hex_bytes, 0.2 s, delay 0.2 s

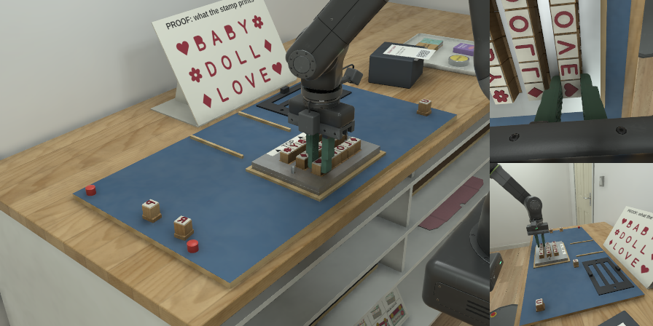R 115 552 987, 0 100 0, 74 0 -67, 19. Camera 604, -2 48 87, 100 4 0

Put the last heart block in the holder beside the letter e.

800800800800800800B15
